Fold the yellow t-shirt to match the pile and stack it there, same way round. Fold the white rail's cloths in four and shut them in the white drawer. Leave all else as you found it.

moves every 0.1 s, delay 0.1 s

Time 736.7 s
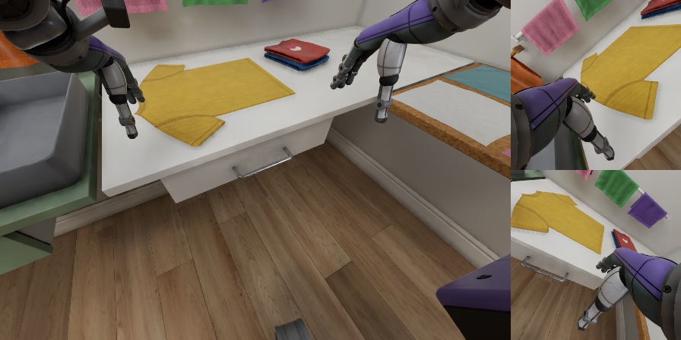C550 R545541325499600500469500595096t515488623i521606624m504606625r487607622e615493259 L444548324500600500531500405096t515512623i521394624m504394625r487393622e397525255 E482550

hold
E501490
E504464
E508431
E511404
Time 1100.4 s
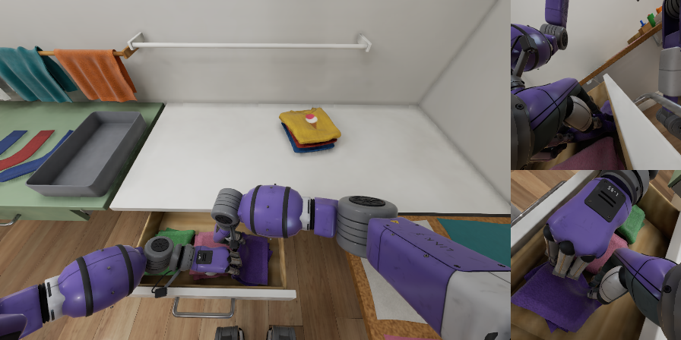C552 R486655297553585500415553500001t517534625i521551626m504548626r488547621e550582282 L485655276552585500415552500000t513463625i521448626m502449627r488451622e397582239 E500552

R499493500500500496500 L502494501500500496500
R500494501500500496500 L501494501500500496500
R501494502500500495500 L502495502500500495500
R501495501500500495500 L502495502500500495500
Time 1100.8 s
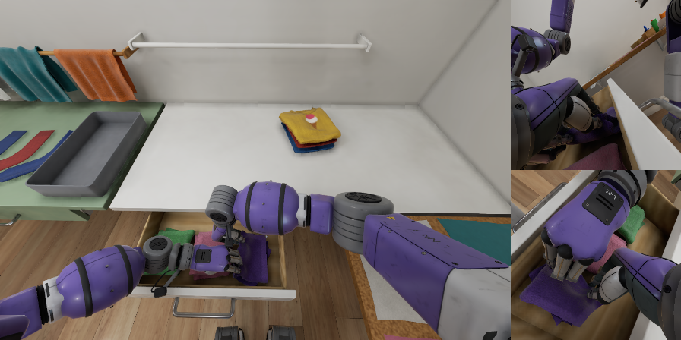C552 R486652297558581500419558500001t517534625i521550626m504548626r488547621e548580283 L486652277558581500419558500000t513463625i521448626m502449627r488452622e398583238 E500552

R501496501500500495500 L502496501500500496500
R502497501500500496500 L501497501500500496500
R502497501500500496500 L501497501500500496500
R501498501500500497500 L501498500500500497500
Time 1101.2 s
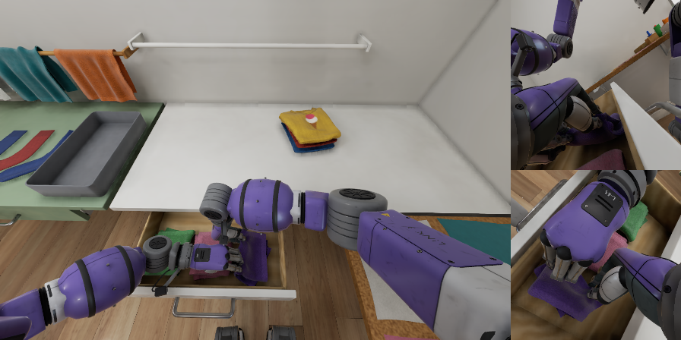C552 R487650298563578500422563500001t517533625i521550626m504548626r488547621e546580284 L487650277563578500422563500000t513463624i521448626m502449627r488452622e399584238 E500552

R501498501500500498500 L501499500500500498500
hold
R501500501500500499500
hold
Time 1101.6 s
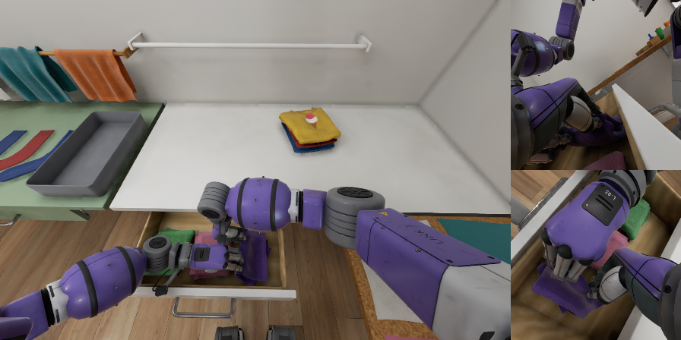C552 R488650298564576500424564500001t517533625i521550626m504548626r488547621e545579284 L487650277564577500423564500000t513463624i521448626m502449627r488452622e399585237 E500552

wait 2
R500500500
R500499500500500501500 L500499500
R502495500500500502500 L502495501500500502500
R504491501500500504500 L504491501500500505500
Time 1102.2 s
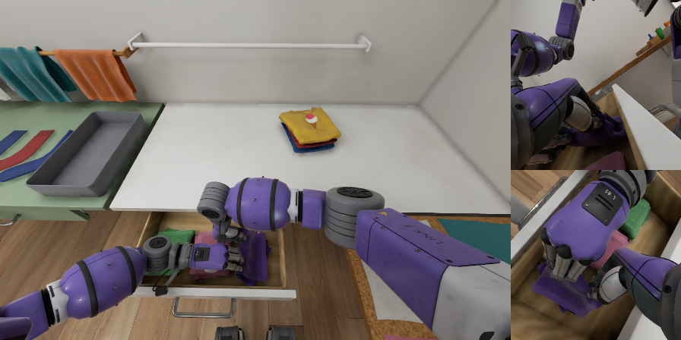C552 R488650298564577500423564500001t517533625i521550626m504548626r488547621e546579285 L487650277564577500423564500000t513463624i521448626m502449627r488452622e399584238 E500552

R505489501500500506500 L505489500500500506500
R506488500500500506500 L506488500500499506500
R507487500500500507500 L507487500500499506500
R508487501500500508500 L509486501500500507500
